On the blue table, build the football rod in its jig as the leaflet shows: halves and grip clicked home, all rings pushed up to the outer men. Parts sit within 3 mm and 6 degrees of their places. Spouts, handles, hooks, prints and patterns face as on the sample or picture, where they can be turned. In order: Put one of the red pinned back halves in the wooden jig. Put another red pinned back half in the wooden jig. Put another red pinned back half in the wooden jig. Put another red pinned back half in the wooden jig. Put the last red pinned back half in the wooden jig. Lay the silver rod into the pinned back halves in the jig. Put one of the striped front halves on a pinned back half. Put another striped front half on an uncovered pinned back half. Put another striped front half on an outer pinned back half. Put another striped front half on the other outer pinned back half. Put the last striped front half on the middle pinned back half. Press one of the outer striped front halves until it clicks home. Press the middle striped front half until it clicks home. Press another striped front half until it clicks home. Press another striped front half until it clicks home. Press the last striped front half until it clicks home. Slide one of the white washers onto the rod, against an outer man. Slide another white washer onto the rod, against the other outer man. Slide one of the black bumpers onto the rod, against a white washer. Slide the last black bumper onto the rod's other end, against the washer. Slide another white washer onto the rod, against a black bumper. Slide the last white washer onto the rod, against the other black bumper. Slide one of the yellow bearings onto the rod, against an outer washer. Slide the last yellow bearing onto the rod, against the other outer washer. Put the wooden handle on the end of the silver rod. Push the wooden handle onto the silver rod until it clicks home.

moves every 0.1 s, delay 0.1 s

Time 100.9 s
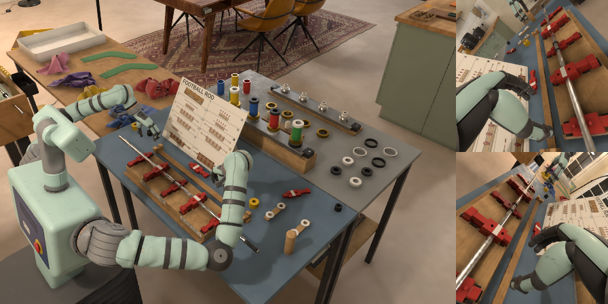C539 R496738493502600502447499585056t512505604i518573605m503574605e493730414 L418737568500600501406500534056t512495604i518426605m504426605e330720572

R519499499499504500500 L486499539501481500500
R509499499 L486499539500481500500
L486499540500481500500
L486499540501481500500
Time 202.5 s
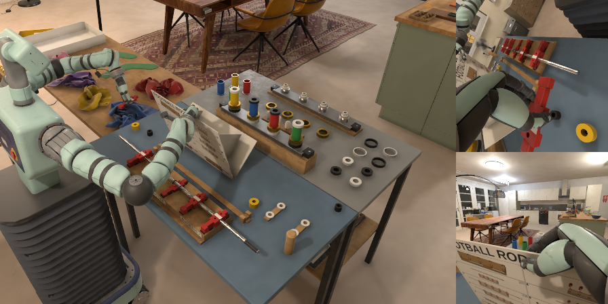C539 R461705562459558571569469565000t513535604i518546606m503547604e435695446 L386729622513598512452495587024t519479605i517444605m503442605e302702649

R524491523493501506500
R524493524493501507500
R523495524493500507500
R523496525493500507500
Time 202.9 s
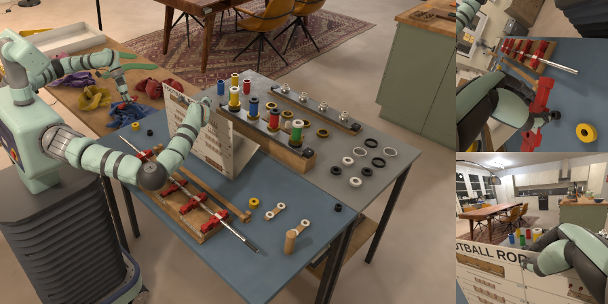C539 R472702572453560564572483568000t513535604i518546606m503547604e443695461 L386729622513598512452495587024t519479605i517444605m503442605e302702649

R523498525493500506500t500511496i499488496m500500499
R523500525493500506500
R520501523494500506500
R516502519495500504500
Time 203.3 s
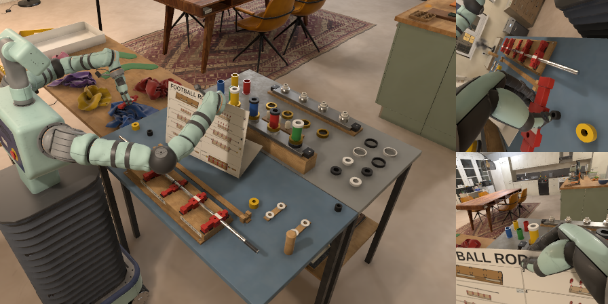C539 R483703582446561558572499569000t513535604i517546606m503547604e448695479 L386729622513598512452495587024t519479605i517444605m503442605e302702649

R509501512497500502500
R503500505
hold
R498499499500500500500
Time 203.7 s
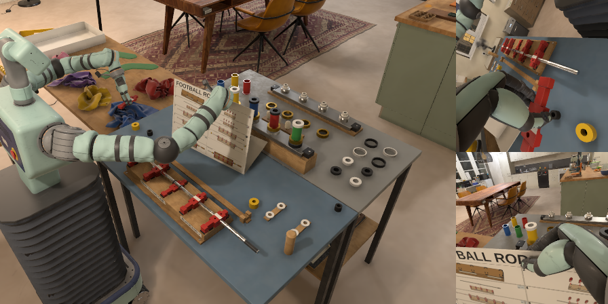C539 R487703587444562555572504569000t512536604i517546606m503548604e449694490 L386729622513598512452495587024t519479605i517444605m503442605e302702649

hold
hold
R492499498500502500500
R485499496500504500500
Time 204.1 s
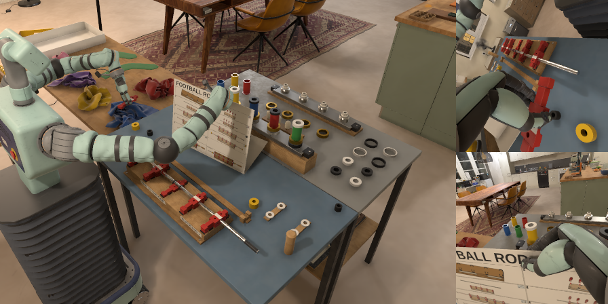C539 R487703587444561556573504569000t513536604i517546606m503548604e449694490 L386730622513598512452495587024t519479605i517444605m503442605e302702649

R482499495500505500500
R481499495500504500500e499495482
R480499496500504500500
R480500497500504500500
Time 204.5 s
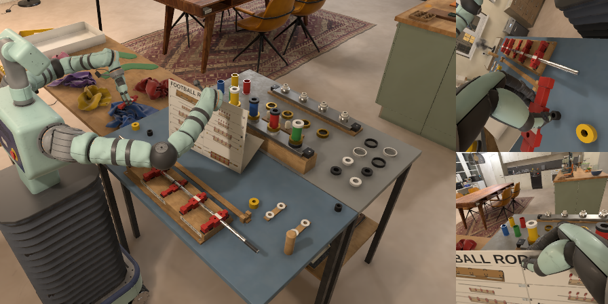C539 R479703584449561560578503563000t512536604i517546606m503549604e448692480 L386729622513598512452495587024t519479605i517444605m503442605e302702649

R481500497500504500500
R482501496500504500500
R484503498499504501500
R489505501498503502500
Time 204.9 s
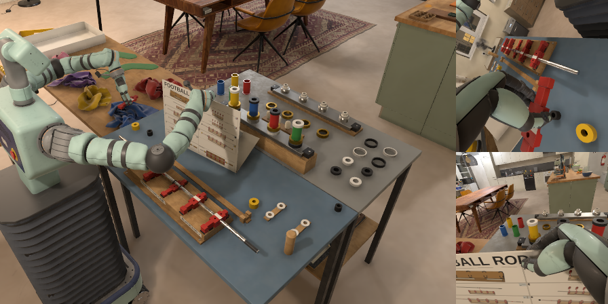C539 R473703583453561563582503558000t512536604i517546606m503549604e448689474 L386729622513598512452495587024t519479605i517444605m503442605e302702649

R497507507497502503500
R504509512496500503500
R509511515495500504500t501509497i499488495m500496500
R512510515495500505500
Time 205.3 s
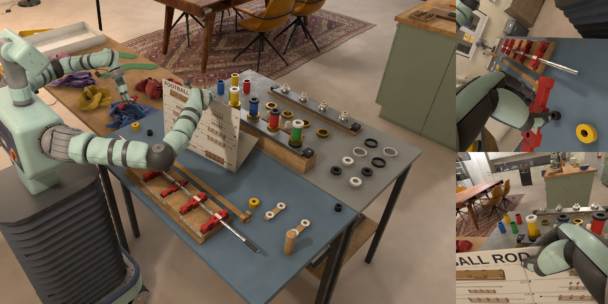C539 R474705586451562562582509556000t513536604i517546606m503550604e448689476 L386729622513598512452495587024t519479605i517444605m503442605e302702649

R512510514495500504500
R513512512495500504500
R512513510495500505500
R512514509496501505500t500512495i500490496m500497498
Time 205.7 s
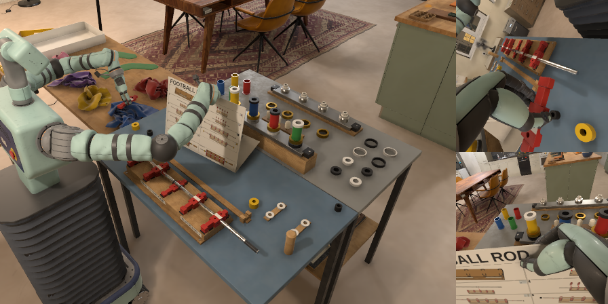C539 R479706592447563557581518555000t514535604i517545606m503549605e449690488 L385729622513598512451495587024t519479605i517444605m503442605e302702649

R512516508496501505500
R512517507497501505500
R512517505497501506500
R511517503497501506500
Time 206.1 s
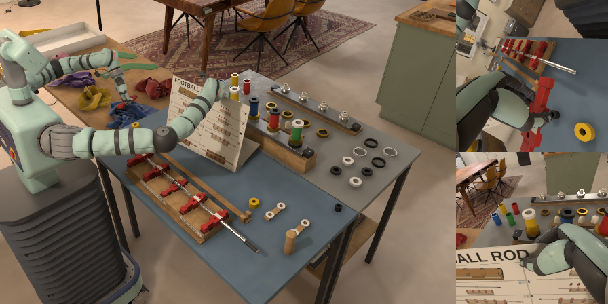C539 R483709598444564553580525555000t515536604i519546606m503549605e449690501 L385730622513598512451496587024t519479605i517444605m503442605e302702649

R508516500499502505500
hold
hold
hold
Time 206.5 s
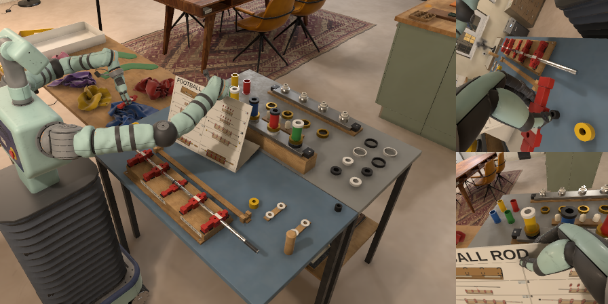C539 R485710599443564551579527554000t515536604i519546606m503549605e448689504 L385730622513598512451496587024t519479605i517444605m503442605e302702649

R499509488503503503500
R494506483505502502500
R492503480505502501500
R491501480505502501500
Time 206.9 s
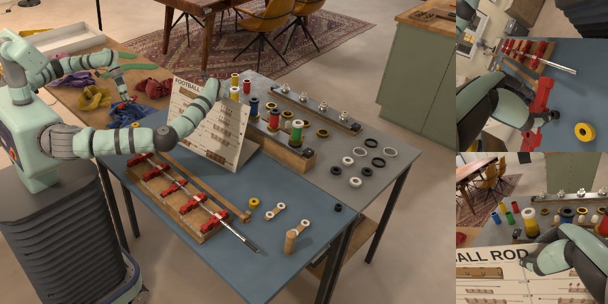C539 R483708596445564553580524555000t515536604i519546606m503549605e449690499 L385730622513598512452496587024t519479605i517444605m503442605e302702649

R491498482506502502500
R492496483505502502500
R492496485504503502500
R491496487503505502500
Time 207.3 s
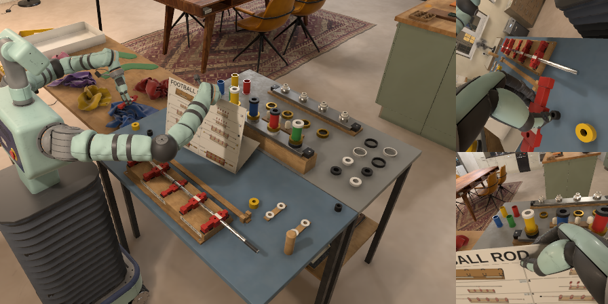C539 R479706589447562558582519554000t514536604i518546606m503550605e449690487 L386729622513598512452495587024t519479605i517444605m503442605e302702649

R489498489502506502500
R489499490501506502500t502511496
R489500491501506501500
R489501492501506501500e498493488
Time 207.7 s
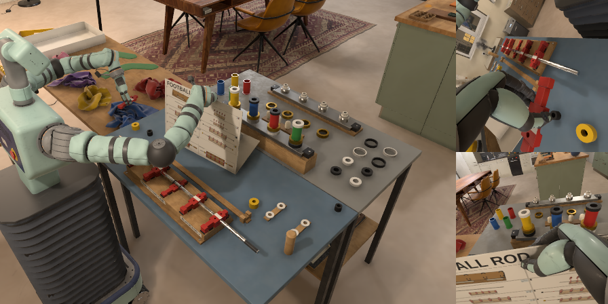C539 R475705585452562562586518548000t512535604i518544605m503549605e448687479 L386729622513598512452495587024t519479605i517444605m503442605e302702649

R490502493500506502500t504513495i499493497e498492490
R491502495500505501500
R493503498501504501500
Rt506514495i499495498
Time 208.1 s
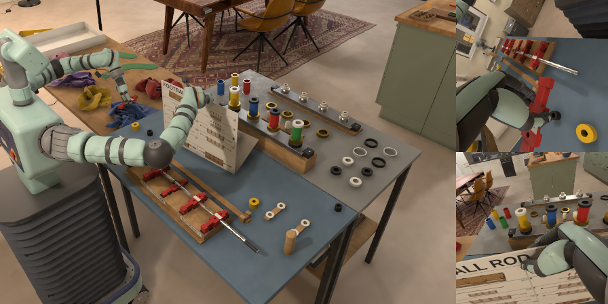C539 R472705582456562565589518543000t511534604i518543605m503549605e447684473 L386729622513598512452495587024t519479605i517444605m503442605e302702649

hold
hold
R498502502501501501500
R498501502
R499500502501500501500t507514494
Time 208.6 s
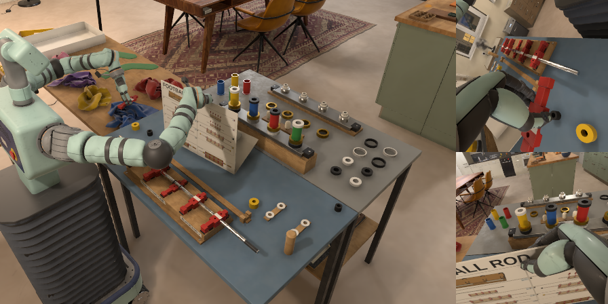C539 R472704581455562565588519543000t511534604i517543605m503549605e447684473 L386729622513598512452495587024t519479605i517444605m503442605e302702649

hold
R498499502501500500500
R498498501501500500500
R498497501501500501500
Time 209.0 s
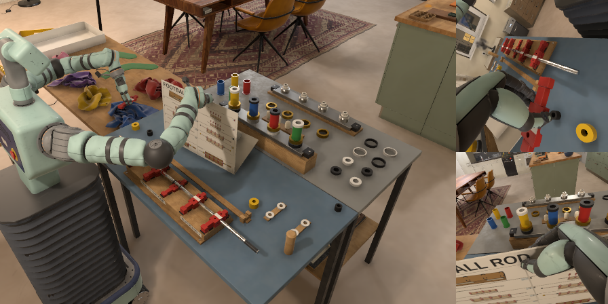C539 R472704582454562564587519545000t512535604i517544605m503550605e447684473 L386729622513598512452495587024t519479605i517444605m503442605e302702649

R499496500501499501500
R499495500
R499495499501499500500t507513495i500492497
R499495499
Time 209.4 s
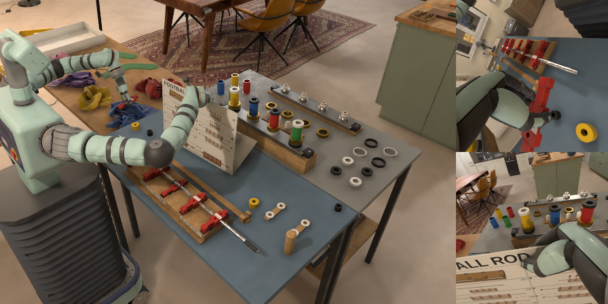C539 R472704582453562563587519546000t513536603i517545606m503550605e447684474 L386729622513598512452495587024t519479605i517444605m503442605e302702649

R499495500500499500500
R499495500500498500500i499490495
R499496500500498500500
R499496500500498500500
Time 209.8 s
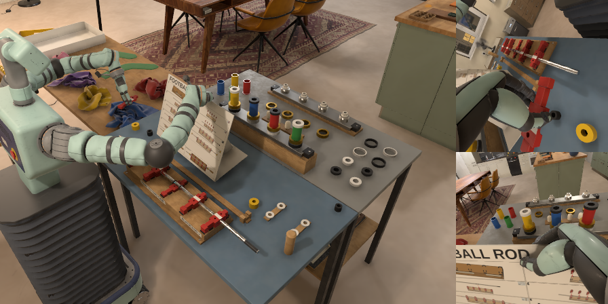C539 R472703582451561562585519549000t515536603i518546606m503548605e448684474 L386729622513598512452495587024t519479605i517444605m503442605e302702649

hold
R498496500500498500500
R498496500
hold
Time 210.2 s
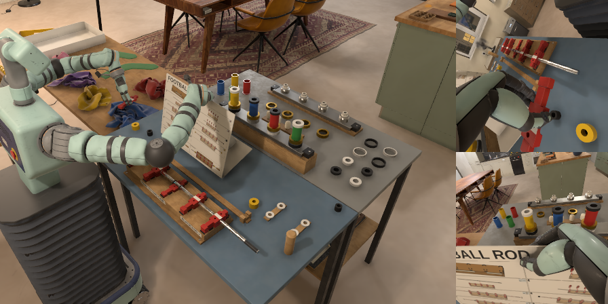C539 R472702583450561561584519551000t515536603i518546605m503549605e448684475 L386729622513598512452495587024t519479605i517444605m503442605e302702649

R499497499
hold
hold
R499500503500499499500
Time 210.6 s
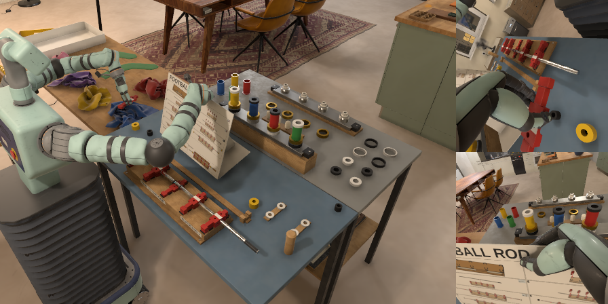C539 R472702583449562560584519551000t515536603i518547605m503549605e448684475 L386729622513598512452495587024t519479605i517444605m503442605e302702649

R500502506
R500503507500499498500
R500503506499499498500
R500504504499499499500
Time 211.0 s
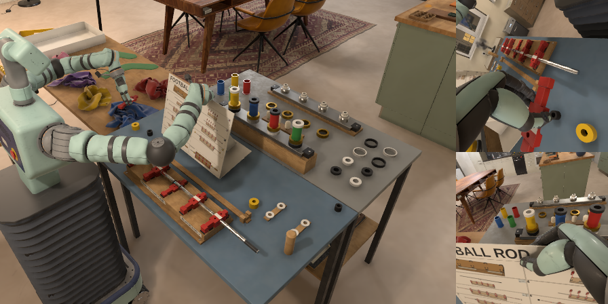C539 R472703585450563560583518552000t515536603i518547605m503549605e448685478 L386729622513598512452495587024t519479605i517444605m503442605e302702649

R500504502
R499504500
R498504499
R498502499
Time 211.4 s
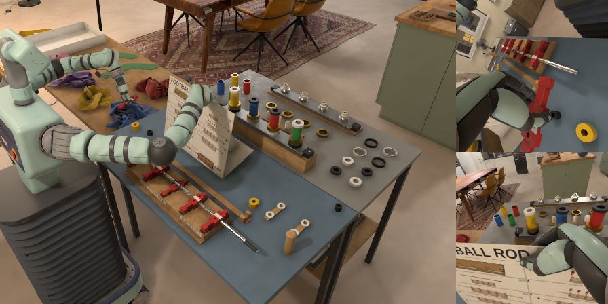C539 R473706586450564559583517553000t515536603i518547605m503549605e448687479 L386729622513598512452495587024t519479605i517444605m503442605e302702649

Rt503512496i499489497
hold
hold
R503501504498499502500
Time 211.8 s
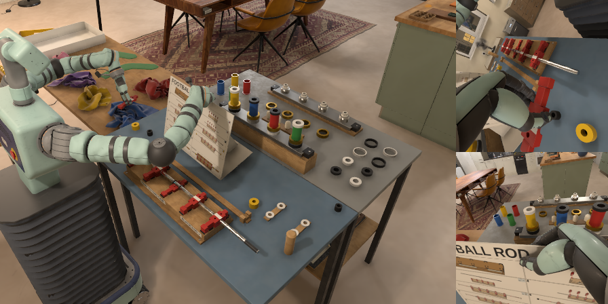C539 R473707586450563559583517553000t516537604i519547606m503549605e448687479 L386729622513598512452495587024t519479605i517444605m503442605e302702649

R507504508497499504500
R509505509496500504500
R510505509496501504500
R509505509496501504500
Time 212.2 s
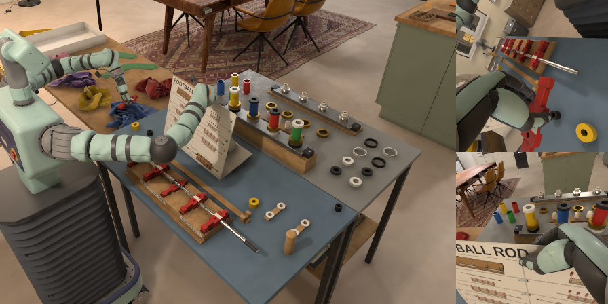C539 R476708589446563556582523553000t516537604i519547607m503549605e449688485 L386729622513598512452495587024t519479605i517444605m503442605e302702649

R508505508496500504500
R508505507496500504500
R507504507496500504500
R506504506497500503500t501511495i498488495
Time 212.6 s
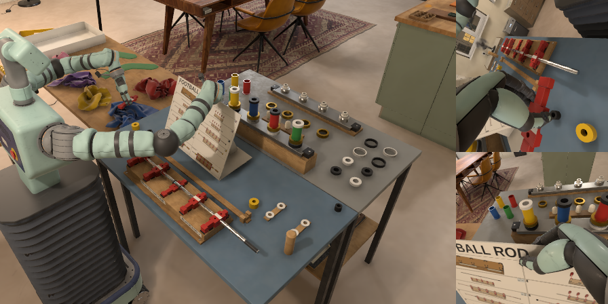C539 R480710593442562552580532551000t516537604i519547607m503548605e449688494 L386729622513598512452495587024t519479605i517444605m503442605e302702649

R506504506497500503500
R506504505497501503500
R506504505497501503500
R505504505497500503500
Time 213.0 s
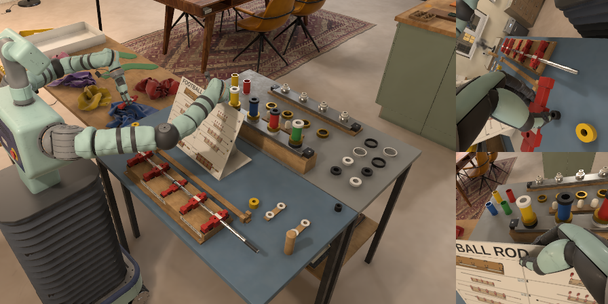C539 R484712596439562549578538549000t516536604i519546606m503548605e448688502 L386730622513598512452495587024t519479605i517444605m503442605e302702649

R504503504497500502500
R502501502
Ri498491496m500499500
hold
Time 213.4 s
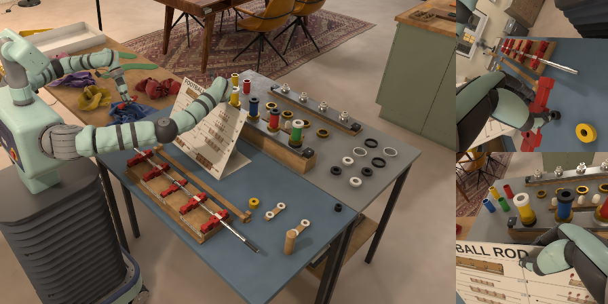C539 R486714597436561547577543548000t516535604i519545606m503547604e447688509 L386729622513598512452495587024t519479605i517444605m503442605e302702649

hold
Rt500507498i500495499
Rt500501500i501500500m500500499
Rt500499500i501501500m500501500
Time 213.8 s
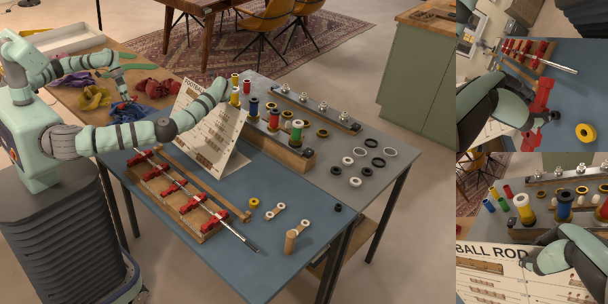C539 R486714597437561547577543548000t516534605i519545606m503547604e447688510 L386729622513598512452495587024t519479605i517444605m503442605e302702649

Rt500499500i500502500m500502500
Rt500499499i500503500m500503500
Rt500499499i500504500m500504500
R498499500500500500500t499492499i500510500m500509501
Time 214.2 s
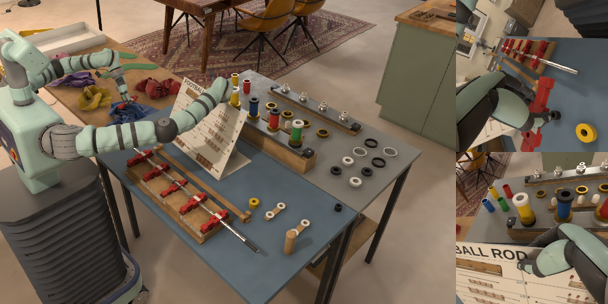C539 R486714597437561547577543548006t516530605i519548606m503549604e447688510 L386729622513598512452495587024t519479605i517444605m503442605e302702649

Rt498485499i499514500m500514501
Rt497479499i499517500m500518501
Rt498484500i499514499m500515500
Rt499491500m500508500
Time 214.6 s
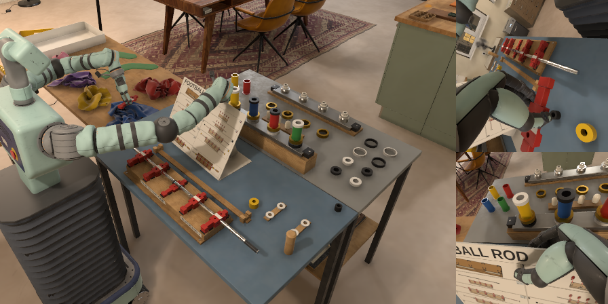C539 R486714598436561547577543548037t514514604i518563606m503565605e447688510 L386729622513598512452495587024t519479605i517444605m503442605e302702649

Rm500502500
Ri500502500
R499498499
hold
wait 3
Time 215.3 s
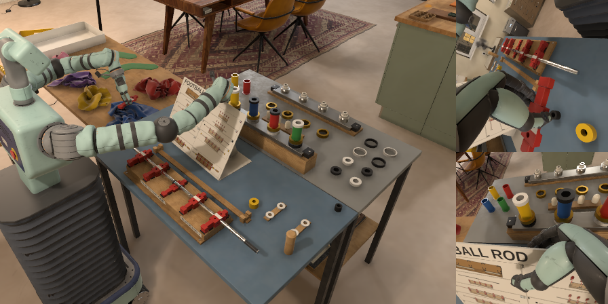C539 R486714598436561547577543548049t513509604i518570605m503570605e447688510 L386729622513598512452495587024t519479605i517444605m503442605e302702649

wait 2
R499494500
R501488503
R502482505
R502478506501500498500
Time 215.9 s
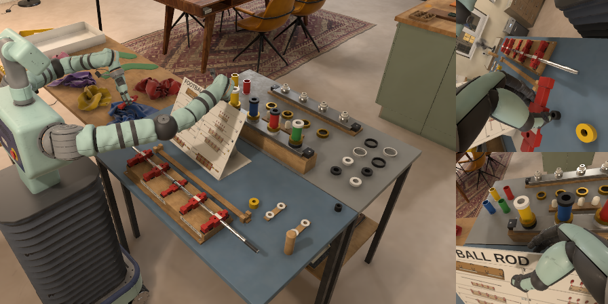C539 R487711599436561547577543548049t513509604i518570605m503570605e446686512 L386729622513598512452495587024t519479605i517444605m503442605e302702649

R500476506503500496500
R499474505506500494500
R498473501508500492500
R495472496509500491500
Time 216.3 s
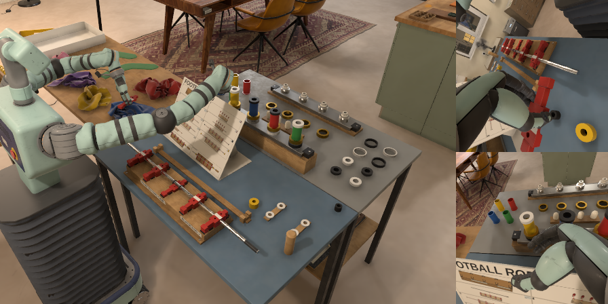C539 R488701602441562551579534550049t513509604i518570605m503570605e445682514 L386730622513598512452495587024t519479605i517444605m503442605e302702649

R489474488509500491500
R480478477508500492500e509498453
R474484467505500495500e505496446
R470493461e500496446
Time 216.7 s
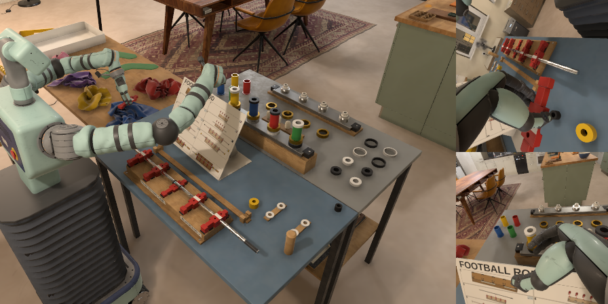C539 R482691595449563558583518553049t513509604i518570605m503570605e449681498 L386730622513598512452495587024t519479605i517444605m503442605e302702649

R468497459
R468499459500499501500
R469499459
R469499459
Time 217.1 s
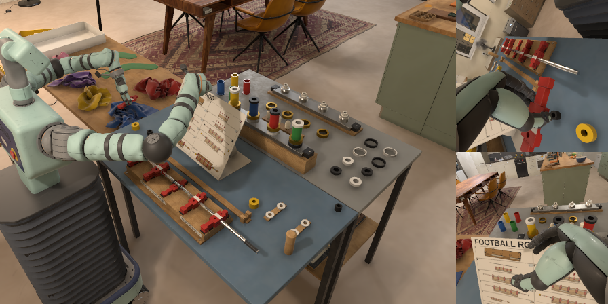C539 R469690578450563559583516553049t513509604i518570605m503570605e447678474 L386729622513598512452495587024t519479605i517444605m503442605e302702649

R470499460
R471499462
R475499468
R482499476
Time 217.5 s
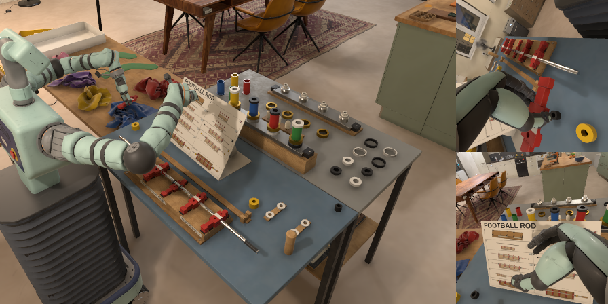C539 R456691561450563559583516553049t513509604i518570605m503570605e438672454 L386729622513598512452495587024t519479605i517444605m503442605e302702649

R489499486
hold
R499498499
hold
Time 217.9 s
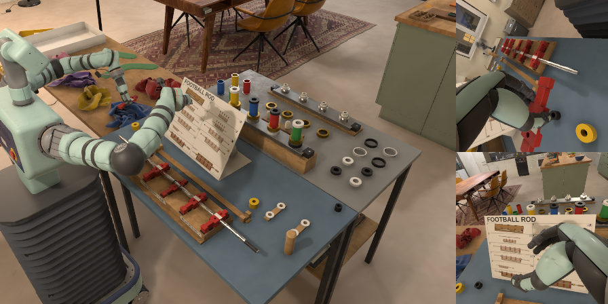C539 R452691556449563559583517554049t513509604i518570605m503570605e432667447 L386729622513598512452495587024t519479605i517444605m503442605e302702649

hold
hold
hold
R498498499
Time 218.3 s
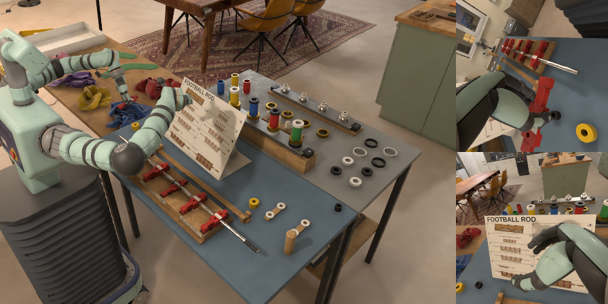C539 R452690556449563559583517554049t513509604i518570605m503570605e432667447 L386729622513598512452495587024t519479605i517444605m503442605e302702649

hold
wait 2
R499501500e501503501 L498497500e501502501
R499504500e502508502 Le502503502
R499508500e502512502 Le503504503
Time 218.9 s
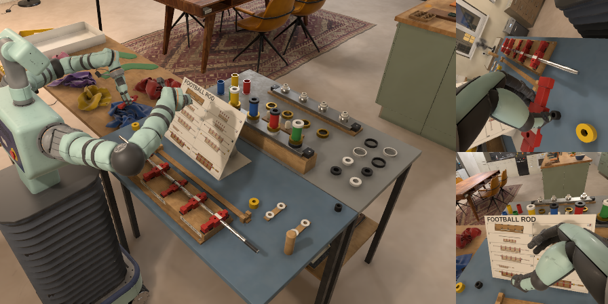C539 R452691556449563559583517554049t513509604i518570605m503570605e432667447 L386729622513598512451495587024t519479605i517444605m503442605e302702649

R500511500e502514501 Le503505504
R499514500e502516501 Le504506505
R498516500e501517501 L499497499e504507506
R498517499e501517501 L499497499e505508506
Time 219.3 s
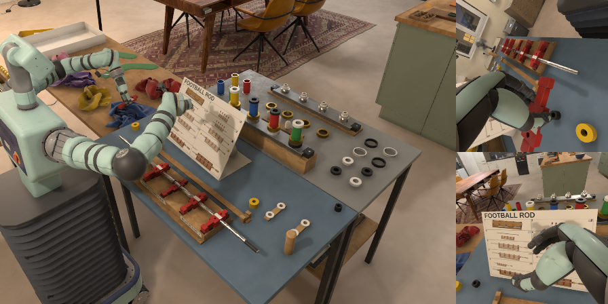C539 R453697556449563559583517554049t513509604i518570605m503570605e433673447 L386729622513598512452495587024t519479605i517444605m503442605e303705651

R499517499e500516501 Le505508506
R499517499e500514502 Le505508506
R498517499e499513502 Le505509506
R498515500e498511502 L499498500e505508506
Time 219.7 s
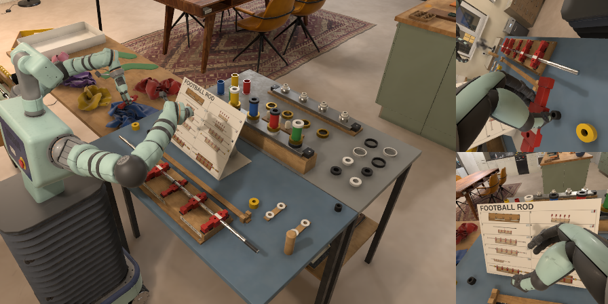C539 R453705556449563559583517554049t513509604i518570605m503570605e432679447 L386729622513598512452495587024t519479605i517444605m503442605e305708654

R498513499e498509502 L498499500e505508506
R498509499e497507502 Le504507504
R498505498e498504502 L499499500
R498503498e499502501
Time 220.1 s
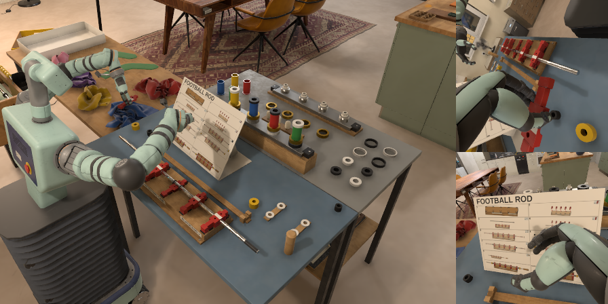C539 R453712557449563559583517554049t513509604i518570605m503570605e430682448 L386729622513598513452495587024t519479605i517444605m503442605e306711656

R498500498
hold
hold
hold
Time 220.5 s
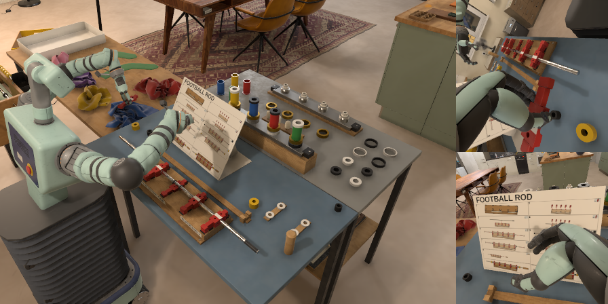C539 R452713556449563559583517554049t513509604i518570605m503570605e429681448 L386729622513598512452495587024t519479605i517444605m503442605e307712656

hold
Re504507500
hold
Re506509500
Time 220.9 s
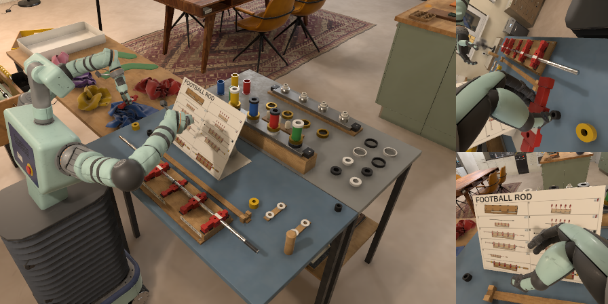C539 R452713556449563559583517554049t513509604i518570605m503570605e429682448 L386729622513598512452495587024t519479605i517444605m503442605e307712656

hold
hold
Re505507501
hold
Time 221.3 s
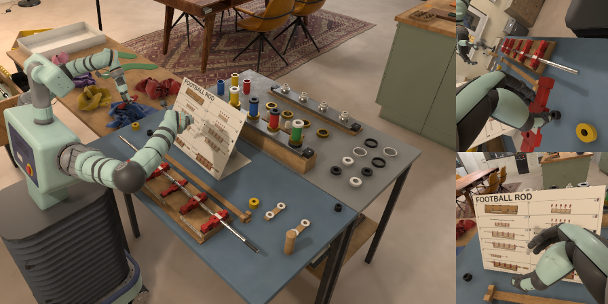C539 R453713556449563559583517553049t513509604i518570605m503570605e430684447 L386729622513598512452495587024t519479605i517444605m503442605e307712656

hold
hold
Re505504501
hold
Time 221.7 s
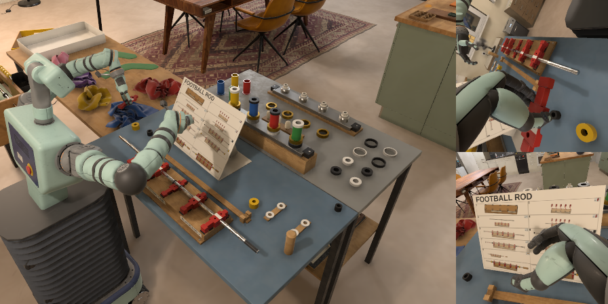C539 R453713556449563559583517553049t513509604i518570605m503570605e431686447 L386729622513598512452495587024t519479605i517444605m503442605e307712656

hold
Re504503501
hold
hold
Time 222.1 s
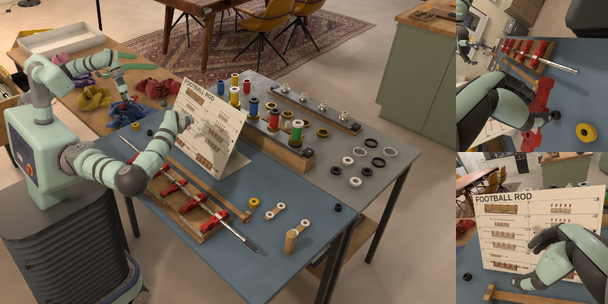C539 R452713556449563559583517554049t513509604i518570605m503570605e432687447 L386729622513598512452495587024t519479605i517444605m503442605e307712656

Re504503501
hold
Re502501501
Re502499501
